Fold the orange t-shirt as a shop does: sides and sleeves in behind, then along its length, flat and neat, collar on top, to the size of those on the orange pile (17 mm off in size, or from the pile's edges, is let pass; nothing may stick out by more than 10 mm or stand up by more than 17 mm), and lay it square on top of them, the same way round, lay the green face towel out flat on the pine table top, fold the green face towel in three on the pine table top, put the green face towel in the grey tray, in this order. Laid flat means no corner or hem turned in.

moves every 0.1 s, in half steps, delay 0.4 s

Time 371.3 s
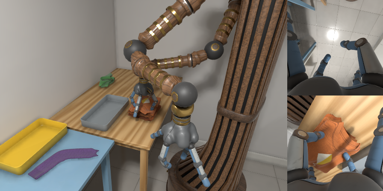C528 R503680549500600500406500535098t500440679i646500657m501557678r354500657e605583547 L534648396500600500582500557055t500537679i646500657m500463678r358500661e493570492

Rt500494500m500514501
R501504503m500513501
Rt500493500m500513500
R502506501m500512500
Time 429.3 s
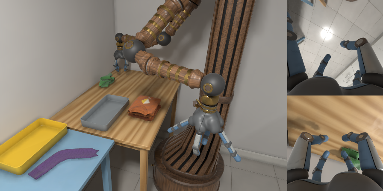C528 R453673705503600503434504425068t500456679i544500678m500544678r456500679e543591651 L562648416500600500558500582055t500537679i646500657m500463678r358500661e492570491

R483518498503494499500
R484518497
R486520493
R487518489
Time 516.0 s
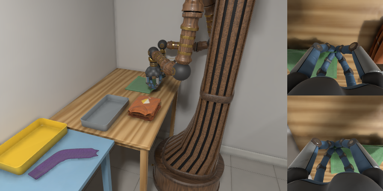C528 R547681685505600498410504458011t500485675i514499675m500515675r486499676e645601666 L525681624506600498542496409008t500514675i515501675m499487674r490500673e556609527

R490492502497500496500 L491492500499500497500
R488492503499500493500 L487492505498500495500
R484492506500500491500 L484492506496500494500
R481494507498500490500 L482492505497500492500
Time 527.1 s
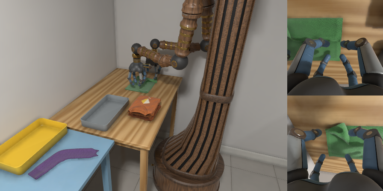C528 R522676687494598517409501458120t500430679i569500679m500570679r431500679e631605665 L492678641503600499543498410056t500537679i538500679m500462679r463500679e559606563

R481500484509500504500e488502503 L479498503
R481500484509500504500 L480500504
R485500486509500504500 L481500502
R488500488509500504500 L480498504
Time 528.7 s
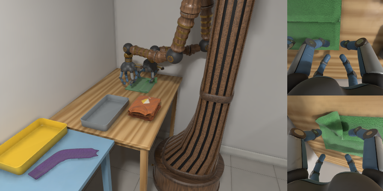C528 R513680681482591538410500457120t500430679i569500679m500570679r431500679e628606666 L474679645501600500543500410056t500537679i538500679m500462679r463500679e553601577

hold
hold
R499500502
R497502507
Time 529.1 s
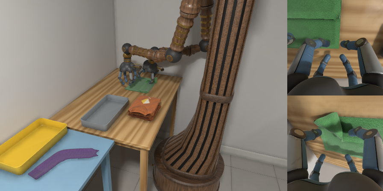C528 R513682682482591538410500457120t500430679i569500679m500570679r431500679e628606666 L472680645500600500543500410056t500537679i538500679m500462679r463500679e552600579

R497502512
R497500512
R500500513
R504498515
R507498519
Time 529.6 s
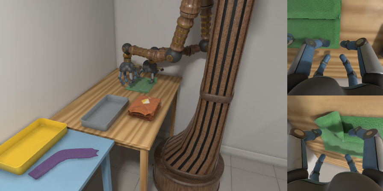C528 R512682683482591538410500457120t500430679i569500679m500570679r431500679e628606666 L472680645500600500543500410056t500537679i538500679m500462679r463500679e552600579

R507498521
R509498522
R509498522
R507498523
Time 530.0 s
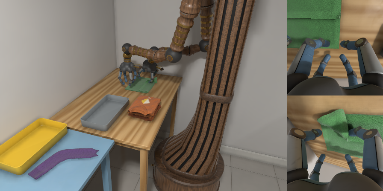C528 R512682687482591538410500457120t500430679i569500679m500570679r431500679e628606666 L472680645500600500543500410056t500537679i538500679m500462679r463500679e552600579

R507498523
R506498520
R504498520
R501498521
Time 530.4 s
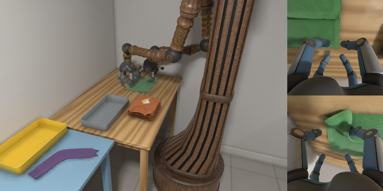C528 R514682692482591538410500457120t500430679i569500679m500570679r431500679e630605666 L472680645500600500543500410056t500537679i538500679m500462679r463500679e552600579

R499498520
R498498517
R499496515
R498496513e495500506
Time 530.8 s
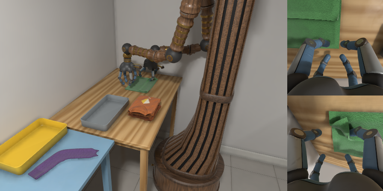C528 R514682697482591538410500457120t500430679i569500679m500570679r431500679e630605666 L472680645500600500543500410056t500537679i538500679m500462679r463500679e552600579

R500498509
R501498503
hold
R501498498
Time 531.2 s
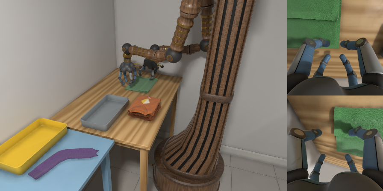C528 R514682702482591538410500457120t500430679i569500679m500570679r431500679e630605666 L472680645500600500543500410056t500537679i538500679m500462679r463500679e552600579

hold
R501498498t500503500i497500500m500497500r503500500
R498496499498502499500t500508500i492500500m500492500r508500500 L501500498
R496492500496502498500t500512500i488500500m500488500r512500500
R493488501495500497500t500512500i488500500m500488500r512500500 L501500498
R491488500495500497500t500512500i488500500m500488500r512500500 L501502498
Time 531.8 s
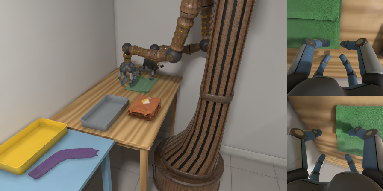C528 R514682703482591538410500457120t500430679i569500679m500570679r431500679e629605667 L472680645500600500543500410056t500537679i538500679m500462679r463500679e552600579

R489488499493500497500t500513500i488500500m500487500r513500500
R488488501493500497500t500513500i488500500m500487500r513500500 L501500498
R488490503491500496500t500513500i488500500m500487500r513500500 L501502498
R485492504491500496500t500506500i493500500m500494500r506500500
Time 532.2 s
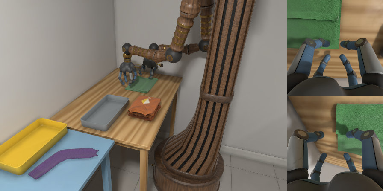C528 R513681703483592536409500458098t500442679i559500679m500559679r441500679e627606666 L472680645500600500543500410056t500537679i538500679m500462679r463500679e552600579

R483494503491500496500t500504500i494500500m500494500r506500500 L499502497
R483496503491500496500t500503499i497500499m500497499r504500499 L499502497
R481498502491500496500t500507498i492500497m500491497r509500497 L501502498
R481498502491500496500t500502499i498500499m500498499r502500499 L502502496
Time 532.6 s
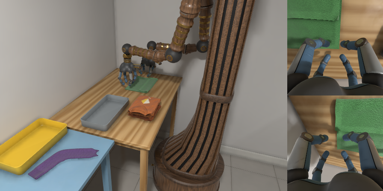C528 R510679704486594530409500458066t500458679i545500679m500544679r456500679e622607664 L472681646500600500543500410056t500537679i538500679m500462679r463500679e552600579

R479500501491500496500t500498501i499500501m500500501r499500501 L502502496
R479500503489500495500t500497501 L501502498
R479500503489500495500i501500501 L501502498
R479502501491500496500 L501504498
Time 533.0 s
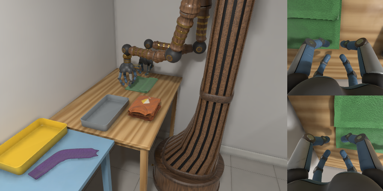C528 R506679705489597523409500458054t500464678i538500678m500538678r463500678e614608661 L472682646500600500543500410056t500537679i538500679m500462679r463500679e552600579

R481502502491500496500
R482502500491500496500 L501502498
R484504501493502497500 L501502498499500502500
R488504501493500497500 L501502498
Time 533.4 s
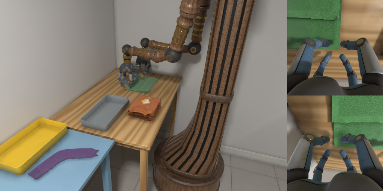C528 R502679705493599515409500458055t500463679i537500679m500538679r463500679e603609656 L472682646500600500543500410056t500537679i538500679m500462679r463500679e552600579

R491506500495500497500
R491508500495500497500 L499500497
R492508498496500498500 L499502497
R492508498496500498500
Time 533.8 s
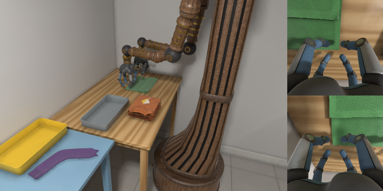C528 R497680706496600508409500458055t500463679i538500679m500538679r463500679e592609653 L471683646500600500543500410056t500537679i538500679m500462679r463500679e551600579

R496508500497500496500
R496506498 L503500499
R499502497500500500500
hold
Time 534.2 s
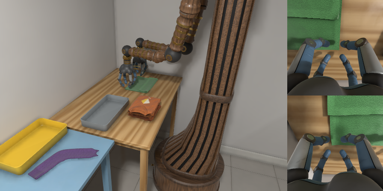C528 R495682706499600502409500458055t500463679i538500679m500538679r463500679e586608651 L471684646500600500543500410056t500537679i538500679m500462679r463500679e551600580

L502498496
hold
R501500498
R501504498 L501502498
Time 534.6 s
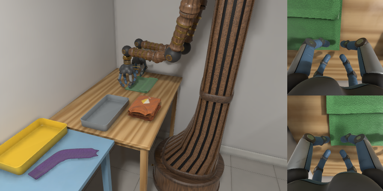C528 R494684706500600501409501458055t500463679i538500679m500538679r463500679e582607651 L471684646500600500543500410056t500537679i538500679m500462679r463500679e551600580

R501506498 L501506498
R501508498 L501510498e498494513
R500512500 L499512497
R500514500 L499514497
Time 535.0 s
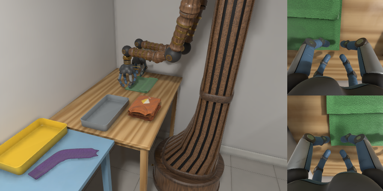C528 R494685706500600501409500458055t500463679i538500679m500538679r463500679e583607651 L471684646500600500543500410056t500537679i538500679m500462679r463500679e551600580

R498514499498500499500 L499514497
R498512499 L501514498
R500512500 L501512498
R501510498 L501510498
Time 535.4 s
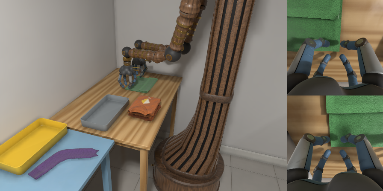C528 R494687707500600501409500458055t500463679i538500679m500538679r463500679e582607651 L471687646500600500543500410056t500537679i538500679m500462679r463500679e551599581

R501506498 L501508498501502498500
R501504498
hold
hold
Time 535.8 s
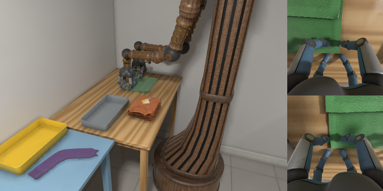C528 R493690707501600500409501458055t500463679i538500679m500538679r463500679e580606651 L471690646500600500543500410056t500537679i538500679m500462679r463500679e550599581

Rt500503500i498500500m500496500r504500500 Lt500498500i498500500m500502500r502500500
Rt500504500i496500500m500495500 Lt500496500i496500500m500504500r505500500
R501502498t500504500 Lt500496500m500504500r504500500
Rt500504498i493500498m500493497r507500497 Lt500499499i498500499m500502499r502500499
Rt500509496i487500495m500486494r514500494 Lt500494498i491500497m500509497r509500497
R503502499t500509496i486500495m500486494r515500494 L499502497t500490496i485500494m500515494r515500494
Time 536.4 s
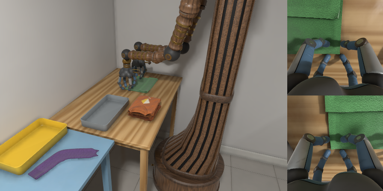C528 R493692707501600500409500458054t500463679i537500679m500537679r463500679e579606651 L471691646501600500542500409055t500537679i537500678m500463679r463500679e550598582

R503502499t500506498i490500496m500491496r509500496 Lt500489495i484500493m500516493r516500493
R501500498t500501500i498500500m500498500r502500500 L501500498t500493498i490500496m500510496r510500496
R502500496t500498502i503500502m500503502r497500502 L504500497t500499500i499500500m500501500r501500500
R502502496t500497502i505500503m500505503r495500503 L504502497t500503502i505500503m500495503r495500503
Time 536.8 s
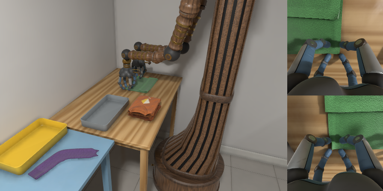C528 R493692707501600499409500458039t500470677i531500677m500528677r472500677e579606651 L471691646501600500542500409046t500533678i533500677m500468678r468500678e550598582

R501504498i505500503m500505503r495500503 Lt500504503i506500504m500494504r494500504
R501506498t500498502i506500503m500505503r496500502 L501500498t500504503i506500504m500494504r494500504
Rt500497502m500505503r497500502 L501502498t500504502i505500503m500495503r495500502
Ri506500503m500504502 Lr497500502
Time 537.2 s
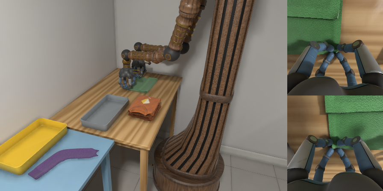C528 R493693707501600500409500458026t500475676i522500674m500521674r479500674e579606651 L471692646501600500542500409021t500522674i519500672m500482672r482500672e550598582

R502504496 L501504498t500501501i505500503m500495503r498500501
Rr497500502 Lt500501501r498500501
Rt500499501i503500502m500501501r499500501 Lt500500501i504500502m499496502r500500501
Rt500502499i498500500m500495498r505500498 L501502498t500496499i498500500m499502500r505500498
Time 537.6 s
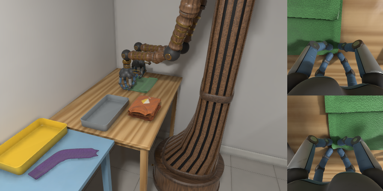C528 R493693707501600500409501458031t500474677i524500675m500525677r475500677e579606651 L471692646501600500542500409030t500527677i523500675m500477675r475500677e549598582

Rt500507497i492500497m500489495r511500495 Lt500492497i493500497m499507497r511500495
Rt500508497i490500496m500488494r512500494 Li492500497m499508497r511500495
Ri492500496m500491495r509500495 Lt500494497i492500497m500507497r509500496
Rt500504499i494500498m501494498r506500498 L502502496t500495498i493500497m500506497r507500497
R503502499t500503499m501495498 Lm500505498
Rt500503499i494501498m501495498r504500499 Lt500497499m500505498r504500498
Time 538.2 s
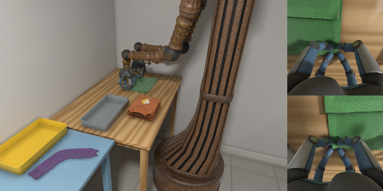C528 R493693707501600500409501458026t500476676i522500675m500521675r479500675e579606651 L471692646501600500542500409025t500523676i521500675m500479675r478500676e549598582

Rt500503499m501494498r505500498 L501502498i497500500r504500499
R501504498t500503499i494501498 Lt500497500
Rt500503499 Lm500503499
Ri493502497m501494497 L501502498t500497499i497500499r504500498
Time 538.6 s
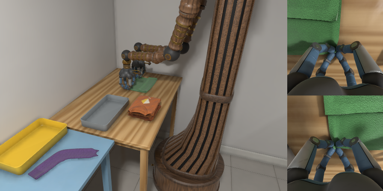C528 R493693707501600500409500458014t500482674i517499673m499515673r486500672e579606651 L471693646501600500542500409011t500517674i513500671m500486672r487500672e549598582

Rt500504499m501493497r506500497 L501504498t500498500i498500500m500502500r503500499
Lt500500501i501500501m500499502r501500501
Li500500501m500500501r502500500
Rt500504498i492502497 Lt500497499i495500498m500505498r506500497
Rm502492497r507500497 Lt500496498m500506497r507500496
Li494500497
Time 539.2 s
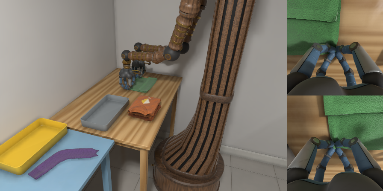C528 R493693707501600500409500458012t500483674i516498673m498514673r487500673e579606651 L471693646501600500542500409007t500515674i512500672m500488672r488500673e549598582

Rt500505498m502492496 Lt500496498m500505498r507500496
Ri492502496r507500496
R503504499
hold
Ri491502496m502492496 Lr508500496
Rr508500496
hold
Rm502491496
hold
Rt500506497
R503500499501500503500 L504500497501500503500
R504496497502500505500 L505494498502500505500
R505490498502500505500 L505488498502500505500
R505486498502500505500m502491495 L506484496502498505500i494499497m500505497
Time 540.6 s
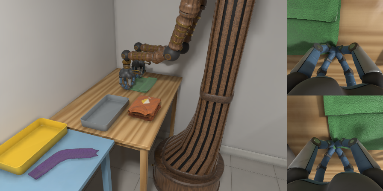C528 R493693707501600500409500458011t500483675i516498674m498514674r487500674e579606651 L470693646501600500542500409003t500513674i511501673m500490673r489500674e549598582

R504484495502498505500i490502495 L506482496502498505500t500497499
R504484495502498505500 L504484495502500505500
R504484497502500505500t500506497r509500495 L504486497503500504500
R504488497502500505500m502490495 L504490497503500504500t500496498i493499497
